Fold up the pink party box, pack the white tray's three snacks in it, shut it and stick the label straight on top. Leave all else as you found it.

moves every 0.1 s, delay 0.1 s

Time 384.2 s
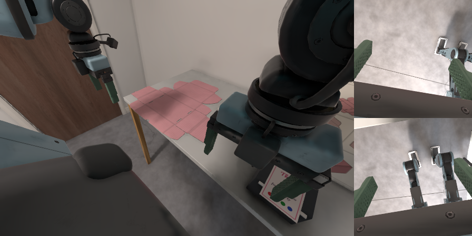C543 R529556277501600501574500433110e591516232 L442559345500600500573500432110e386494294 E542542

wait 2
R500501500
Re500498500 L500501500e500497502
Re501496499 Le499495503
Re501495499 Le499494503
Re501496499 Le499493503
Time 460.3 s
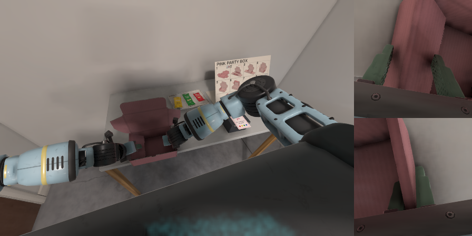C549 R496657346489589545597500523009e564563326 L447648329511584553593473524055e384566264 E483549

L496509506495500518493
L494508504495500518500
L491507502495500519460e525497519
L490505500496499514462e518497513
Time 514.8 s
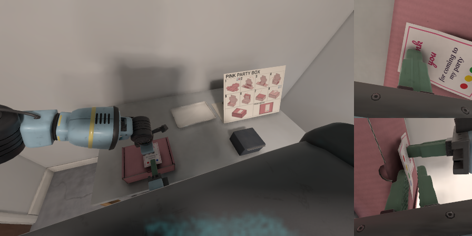C549 R475636308473510596497401510014e563621280 L468640326494598521526521406000e410551285 E483549

R507499474 L499496499
R518494472499498500500e519507484 L501492490
R533488484498494499500e542499495 L506493474
R545486498497492498500e557487510 L508501470
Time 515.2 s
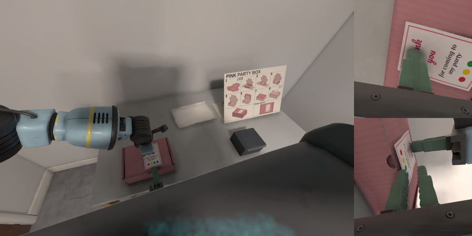C549 R481634297471512595496401512015e572622275 L469638322495598520526521406000e409549284 E483549

R548486509496491499500e561477520 L505512482
R546487515496490499540e562470522 L502514494
R545488516496490498540e562463519 L500508499
R546487515496491498540e562455515 L500503499
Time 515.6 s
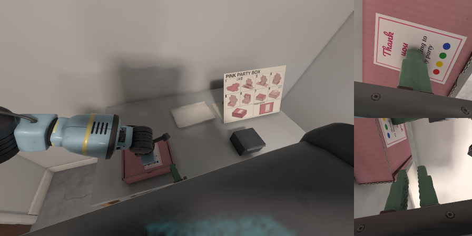C549 R501629301458518589492402516028e599610284 L471640316494598521526522406000e409551284 E483549

R547487516496491498540e561447510 L500495498
R536490513497493499540 L502491490
R517495506498497500540 L506493477
R503499501500500500532 L507502473
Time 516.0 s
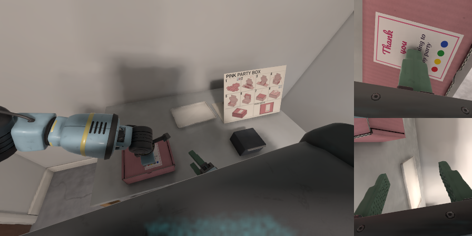C549 R517624306449524582487403520078e616594286 L471639313494598520526521406000e408550284 E483549

L504512483
L502513495e504506501
L501508499
hold
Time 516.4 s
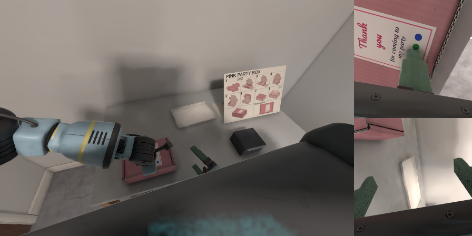C549 R518624307449524582488403520110e617593286 L473641307494598521526522406000e409551285 E483549

hold
hold
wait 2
R501499501
hold
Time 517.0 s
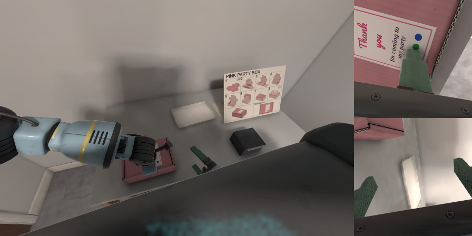C549 R518624307449524582487403520110e617593286 L473641307494598521526522406000e409551285 E483549

hold
R501500501
hold
R500500501
L500502499
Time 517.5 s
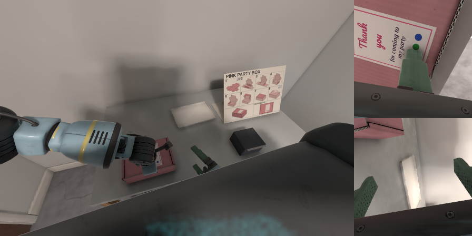C549 R519624307449524582487403520110e618593286 L473641307494598521526522406000e409551285 E483549

L499480499
L494456498499500500540
L477449494500500500540
L460459487500500500540e459466475
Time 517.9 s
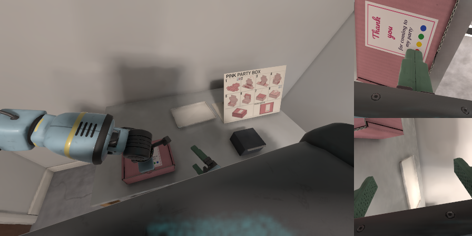C549 R518624307449524583488403520110e618593286 L469626305494598520526521406014e402542281 E483549

L448470484499500500540e452473465
L444477483499500500540e450480457
L443480482500500500540e451484450
L447483483500500500540e458489449
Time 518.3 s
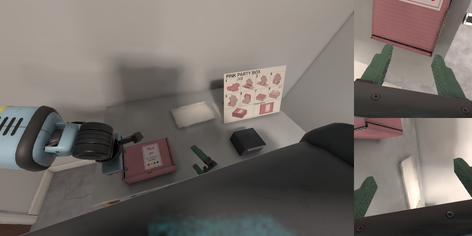C549 R518624307449524582488403520110e618593286 L449616299495598520526521406064e387534269 E483549

L467489489499500500539
L488496496
hold
hold
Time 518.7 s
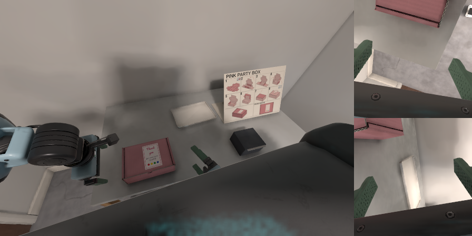C549 R519624307449524582487403520110e618593286 L437612295495598520526521406110e375531255 E483549

hold
hold
hold
hold
